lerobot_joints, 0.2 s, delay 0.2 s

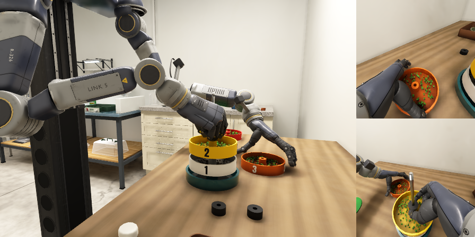R joints 54 15 -81 101 24 -54 40, 472 -2 131, 0 59 -81, 100 0 0, 14, tips 15 26 124, 15 65 125, 7 45 63, -10 43 56, -22 42 50. L joints 15 33 -13 47 50 -58 -30, 597 137 23, -15 -45 -88, -95 31 0, 96, tips 15 37 106, 21 -130 107, 4 -130 108, -12 -131 104, -31 -125 83. Torso joints 724. Base. Camera 605 -563 268, -38 91 -16, 92 38 -1
{"right_j1.pos": 54.1, "right_j2.pos": 15.5, "right_j3.pos": -80.5, "right_j4.pos": 101.0, "right_j5.pos": 23.6, "right_j6.pos": -53.8, "right_j7.pos": 40.2, "right_grip.pos": 15, "right_thumb_x.pos": 14.8, "right_thumb_y.pos": 25.6, "right_thumb_z.pos": 124.1, "right_index_x.pos": 15.2, "right_index_y.pos": 64.8, "right_index_z.pos": 125.0, "right_middle_x.pos": 6.8, "right_middle_y.pos": 44.7, "right_middle_z.pos": 62.9, "right_ring_x.pos": -10.1, "right_ring_y.pos": 43.3, "right_ring_z.pos": 55.5, "right_little_x.pos": -21.8, "right_little_y.pos": 41.5, "right_little_z.pos": 50.4, "left_j1.pos": 14.8, "left_j2.pos": 33.4, "left_j3.pos": -12.9, "left_j4.pos": 47.1, "left_j5.pos": 50.3, "left_j6.pos": -58.4, "left_j7.pos": -29.9, "left_grip.pos": 100, "left_thumb_x.pos": 15.3, "left_thumb_y.pos": 36.7, "left_thumb_z.pos": 106.4, "left_index_x.pos": 21.1, "left_index_y.pos": -129.7, "left_index_z.pos": 106.7, "left_middle_x.pos": 4.2, "left_middle_y.pos": -130.1, "left_middle_z.pos": 108.5, "left_ring_x.pos": -12.4, "left_ring_y.pos": -130.6, "left_ring_z.pos": 104.5, "left_little_x.pos": -30.9, "left_little_y.pos": -125.0, "left_little_z.pos": 83.3, "t1.pos": 723.7, "forward.pos": 0.0, "left.pos": 0.0, "turn_left.pos": 0.0}

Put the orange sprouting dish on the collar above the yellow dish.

{"right_j1.pos": 54.4, "right_j2.pos": 15.0, "right_j3.pos": -80.7, "right_j4.pos": 100.1, "right_j5.pos": 23.4, "right_j6.pos": -53.0, "right_j7.pos": 39.6, "right_grip.pos": 0, "right_thumb_x.pos": 15.8, "right_thumb_y.pos": 39.7, "right_thumb_z.pos": 120.8, "right_index_x.pos": 17.3, "right_index_y.pos": 50.9, "right_index_z.pos": 121.0, "right_middle_x.pos": 6.8, "right_middle_y.pos": 44.7, "right_middle_z.pos": 62.8, "right_ring_x.pos": -10.3, "right_ring_y.pos": 43.6, "right_ring_z.pos": 55.3, "right_little_x.pos": -21.3, "right_little_y.pos": 41.5, "right_little_z.pos": 50.4, "left_j1.pos": 14.8, "left_j2.pos": 33.5, "left_j3.pos": -13.0, "left_j4.pos": 47.1, "left_j5.pos": 50.3, "left_j6.pos": -58.4, "left_j7.pos": -29.9, "left_grip.pos": 100, "left_thumb_x.pos": 15.4, "left_thumb_y.pos": 36.8, "left_thumb_z.pos": 106.3, "left_index_x.pos": 21.1, "left_index_y.pos": -129.8, "left_index_z.pos": 106.7, "left_middle_x.pos": 4.2, "left_middle_y.pos": -130.1, "left_middle_z.pos": 108.4, "left_ring_x.pos": -12.9, "left_ring_y.pos": -130.7, "left_ring_z.pos": 103.9, "left_little_x.pos": -31.2, "left_little_y.pos": -125.0, "left_little_z.pos": 83.3, "t1.pos": 723.6, "forward.pos": 0.0, "left.pos": 0.2, "turn_left.pos": 0.0}
